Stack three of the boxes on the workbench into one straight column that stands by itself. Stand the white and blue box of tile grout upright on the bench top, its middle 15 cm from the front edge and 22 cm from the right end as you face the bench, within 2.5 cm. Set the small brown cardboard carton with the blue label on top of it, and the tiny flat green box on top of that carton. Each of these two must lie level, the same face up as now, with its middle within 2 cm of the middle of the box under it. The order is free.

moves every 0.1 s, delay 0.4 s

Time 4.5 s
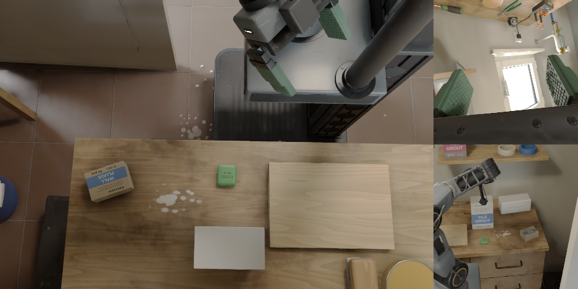C577 R534630306558564450570493571094e563604393

hold
R498505493501500501500
R496512482502499502500
R493519472504496505500
R492523466507494509500
R491525466509492513500
R492524467510492515500
R492522469509491515500
R492520469508491515500
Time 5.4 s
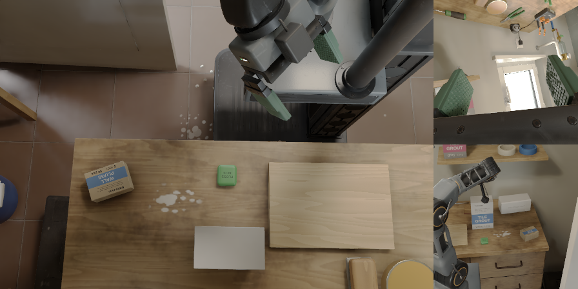C577 R531637296555571457567494574094e555602385

R491520471508491515500
R492520472507491515500
R492519473507490515500
R492518474506490515500
R491517476506490515500
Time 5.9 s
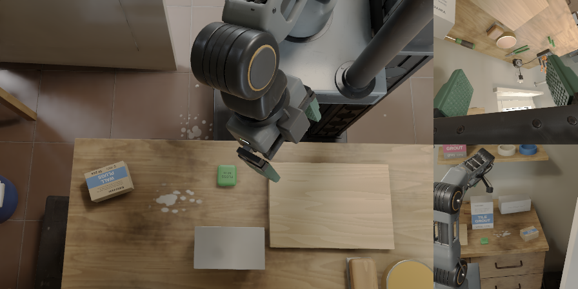C577 R527648280539589478555497583094e544603367

R491516478505490516500
R492515478505489516500
R492515478504489516500
R492515478504489515500
R492513479504489515500
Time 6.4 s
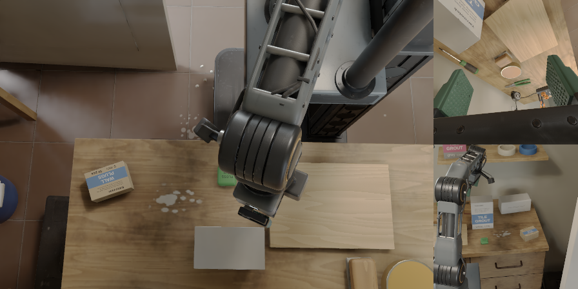C577 R523658267515599494540499592094e541608350

R493512479503489516500
R494512478502489516500
R494512478502488515500
R493512478502488515500
R494511481501491512500
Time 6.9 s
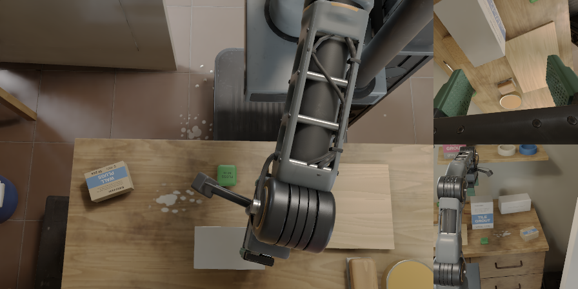C577 R518665255487599502520501598094e541614337

R495509487501494508500
R495506493500497504500
R497503497
hold
R500500501500500500500
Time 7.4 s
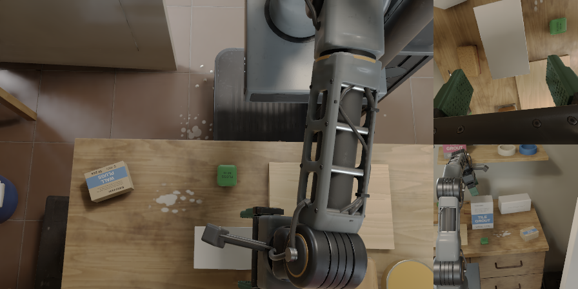C577 R515671245465594501503500600094e543620328

hold
hold
R496509502
R492519504
R488530505500500499500
R486536505
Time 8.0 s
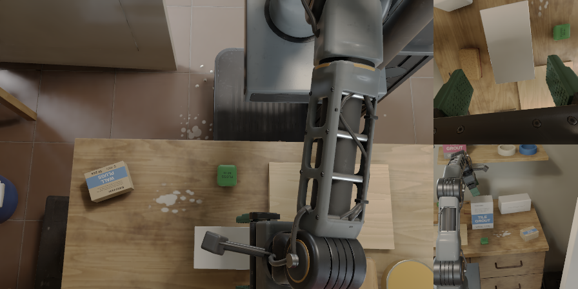C577 R515672244464593501502500600094e543621328

R486536503
R487530502500500500460
R492520501500500500460
R495512501500500500460
R498505500500500500460
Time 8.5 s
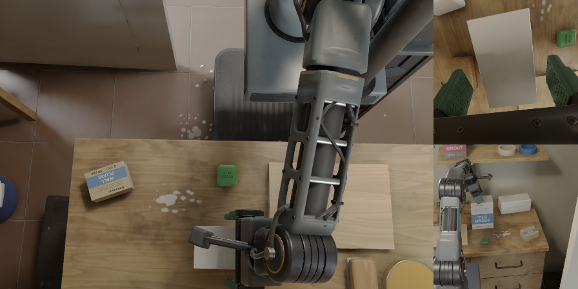C577 R509687246464593501502500600094e541622327

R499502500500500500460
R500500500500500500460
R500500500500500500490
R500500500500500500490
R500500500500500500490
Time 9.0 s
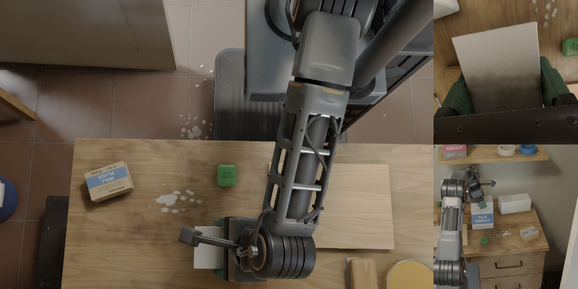C577 R506693246464593501502500600070e539623326

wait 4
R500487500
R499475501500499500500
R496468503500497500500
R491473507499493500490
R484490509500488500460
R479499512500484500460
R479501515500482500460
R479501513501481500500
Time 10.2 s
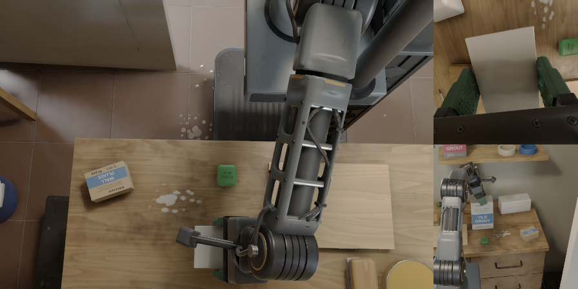C577 R505684247464593499499500600073e539620329

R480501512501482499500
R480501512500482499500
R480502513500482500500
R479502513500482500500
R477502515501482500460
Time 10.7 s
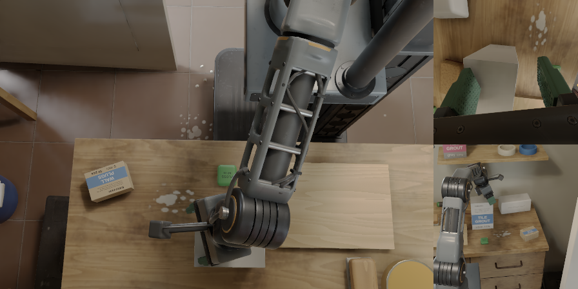C577 R495683253466593489469500595074e536615337

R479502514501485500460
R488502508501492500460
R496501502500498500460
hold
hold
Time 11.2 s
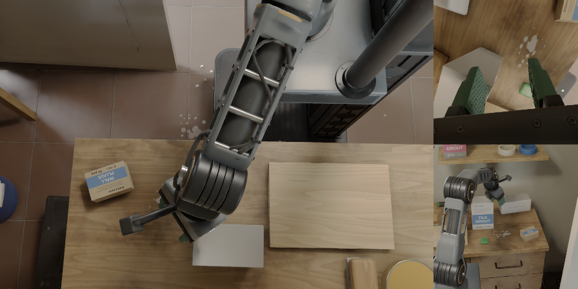C577 R484684260472594479440500580045e532612344

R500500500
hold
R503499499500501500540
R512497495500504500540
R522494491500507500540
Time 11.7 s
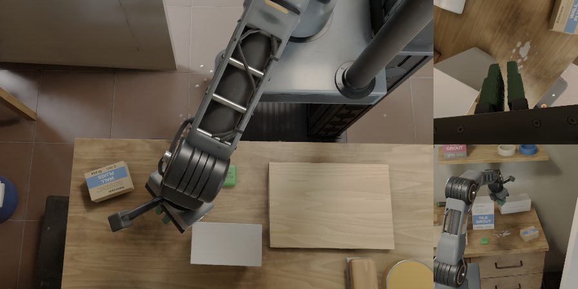C577 R482684261473594478437500578000e532612344

R529491488500512500540
R531489487500516501540
R531490487500518501540
R529491488500518500540
R525493490500518500540
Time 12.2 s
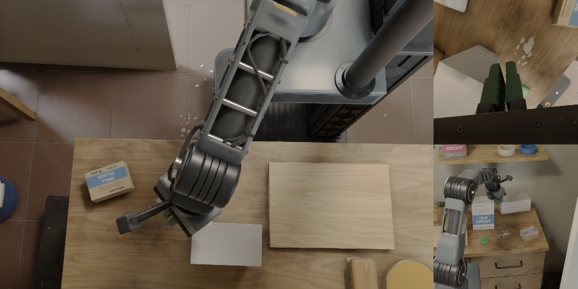C577 R488682259471594480443500582015e535612343

R523494491500518500540
R523494491499518500539
R524493490500518501500
R527491489500518501500
R528491489500515500500
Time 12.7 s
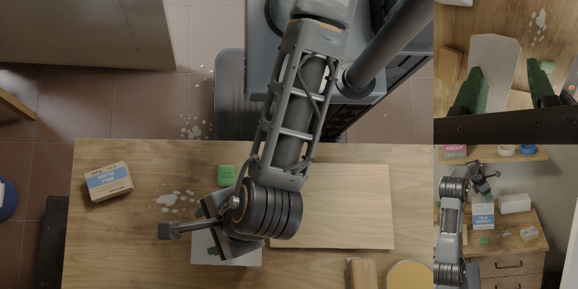C577 R503678253466594490472500596060e540614337

R521495492500510500500
R511499495500506500500
R504501498
hold
hold
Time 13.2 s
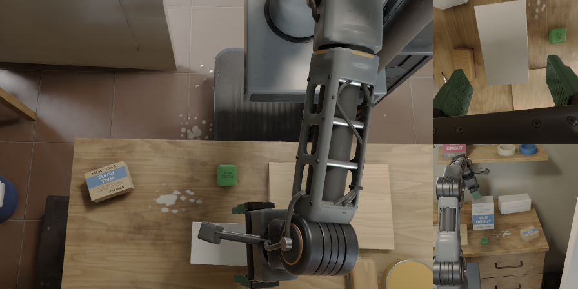C577 R517674247464593501502500600094e544619330

R500500500
R498502500
R493510502
R486519503500499500500
R480529503
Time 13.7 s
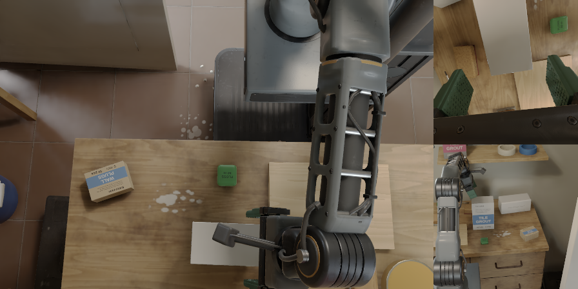C577 R518674246464593502505500600094e545620329

R477533503
R478532503
R482525502500500500460
R488517501500500500460
R493510500500500500460
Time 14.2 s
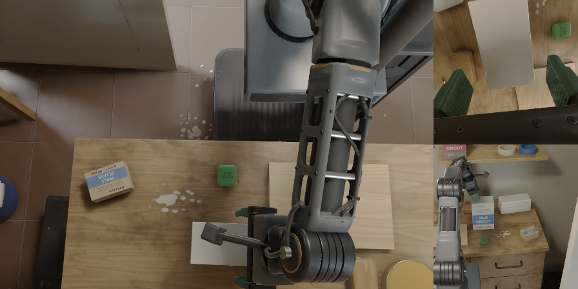C577 R512683247464593502505500600094e542621328

R498503500499500500460
R500500500499500500460
R500499500500500500460
R500500500500500500490
R500500500500500500490
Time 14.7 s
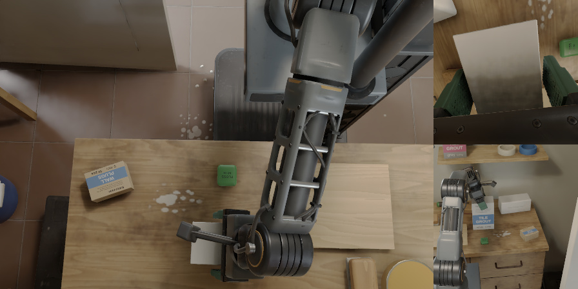C577 R505693248464593502505500600077e539623326

R500500500500500500490
hold
hold
R500487500
R499475500501499500500
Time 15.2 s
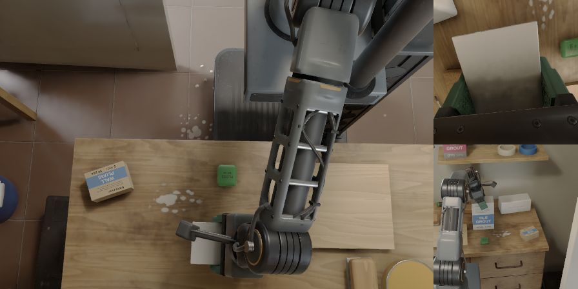C577 R505693248464593501505501600070e539622327

R495468502500496500500
R492468506498493500500
R486480510499488500500
R481490512500484500500
R479496513500483500500
R480494513500483500500
R483494512500482500500
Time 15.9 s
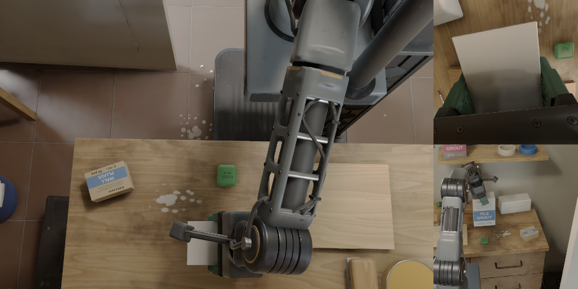C577 R502684249465594499497500600070e538619331

R483496512500482500500
R483497512500482500500
R481497513501482500500
R480496514501482499500
R478496515500483499500
